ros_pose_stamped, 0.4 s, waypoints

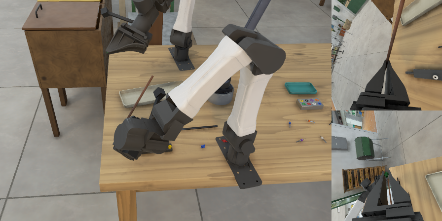R 391 -30 223, 63 61 -49, -7 -58 -81, 11. L 375 189 107, 42 -73 -54, -67 15 -72, 6. Camera 452 842 708, -21 -73 -64, -97 25 4
right_pose: {position: {x: 0.3913, y: -0.0303, z: 0.2225}, orientation: {x: -0.844, y: 0.181, z: -0.281, w: 0.420}}
right_gripper: {position: 0.0110}
left_pose: {position: {x: 0.3751, y: 0.1892, z: 0.1075}, orientation: {x: 0.442, y: -0.757, z: 0.481, w: 0.006}}
left_gripper: {position: 0.0057}

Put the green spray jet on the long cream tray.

right_pose: {position: {x: 0.4308, y: -0.1026, z: 0.2275}, orientation: {x: -0.819, y: 0.264, z: -0.320, w: 0.396}}
right_gripper: {position: 0.0080}
left_pose: {position: {x: 0.3277, y: 0.1452, z: 0.1004}, orientation: {x: 0.297, y: -0.893, z: 0.328, w: 0.081}}
left_gripper: {position: 0.0000}
